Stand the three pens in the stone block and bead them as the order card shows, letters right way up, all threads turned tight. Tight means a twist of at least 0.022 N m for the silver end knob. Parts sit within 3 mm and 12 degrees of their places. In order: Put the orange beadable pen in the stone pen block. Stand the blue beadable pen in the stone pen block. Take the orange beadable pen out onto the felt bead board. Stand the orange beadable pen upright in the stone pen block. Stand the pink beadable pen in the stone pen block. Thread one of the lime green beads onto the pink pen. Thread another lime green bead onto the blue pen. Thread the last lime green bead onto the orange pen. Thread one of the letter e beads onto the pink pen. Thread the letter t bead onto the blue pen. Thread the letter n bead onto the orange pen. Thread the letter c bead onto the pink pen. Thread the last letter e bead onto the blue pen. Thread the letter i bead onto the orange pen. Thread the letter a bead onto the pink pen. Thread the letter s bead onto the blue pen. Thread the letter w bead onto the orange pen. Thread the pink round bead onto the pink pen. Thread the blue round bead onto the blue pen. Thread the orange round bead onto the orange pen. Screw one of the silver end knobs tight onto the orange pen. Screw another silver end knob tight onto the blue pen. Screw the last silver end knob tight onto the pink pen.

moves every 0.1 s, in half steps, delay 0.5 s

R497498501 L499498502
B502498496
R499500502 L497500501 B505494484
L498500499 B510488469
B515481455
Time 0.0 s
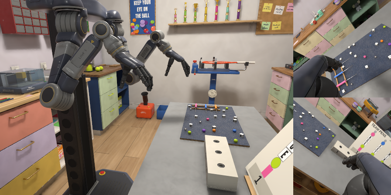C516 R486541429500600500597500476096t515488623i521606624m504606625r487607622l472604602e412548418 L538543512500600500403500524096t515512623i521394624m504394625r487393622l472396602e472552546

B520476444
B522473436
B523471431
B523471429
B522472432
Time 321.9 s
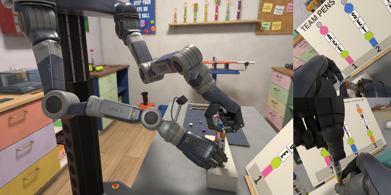C516 R552585371571566525544486411000t516536624i516556626m507545564r490543556l478542551e427548395 L552564373500600500403500524002t518466607i519442608m506455579r490459570l478460562e501530453

Lt498500500i502501500
Rt499506498i501492497 Lt496502500i502498500
Lt497503500i502497500
Lt501503500i500496500
Lt506503500i495495500
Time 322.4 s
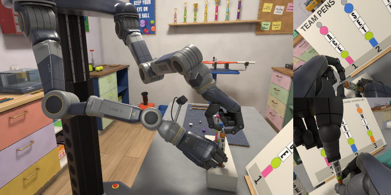C516 R552585371571566525544486411000t516536624i516556626m507545564r490543556l478542551e427548395 L552564373500600500403500524000t511464606i525444608m506455579r490459570l478460562e501530453

Lt509503500i491496500
Lt509502500i492497500
Lt506500500i496501500
Lt503498500i499504500
Lt500496499i500506499
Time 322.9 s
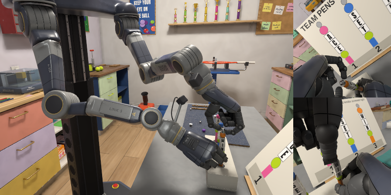C516 R552585371571566525544486411000t515535624i516556625m507545564r490543556l478542551e427548395 L552564373500600500403500524002t508466606i528442608m506455579r490459570l478460562e501530453

Li500505499
hold
Lt498498500i501503499
Lt497498500i502503499
Lt496497500i503504499
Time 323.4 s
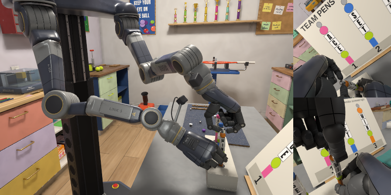C516 R552585371571566525544486411000t515535624i516556625m507545564r490543556l478542551e427548395 L552564373500600500403500524006t519468606i519440608m506455579r490459570l478460562e501530453

Lt496497499i503504499
Lt497496499i503504499
Lt497496499i502504498
Lt498496499i502504498
Lt498499500i502502500
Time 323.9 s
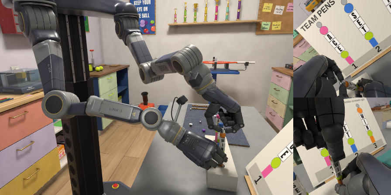C516 R552585371571566525544486411000t515535624i516556625m507545564r490543556l478542551e427548395 L552564373500600500403500524002t516466607i520442609m506455579r490459570l478460562e501530453

Lt497501500i503499500
Lt496502500i503497500
Lt499502500i501496500
Lt504503500i497496500
Lt509503500i493496500
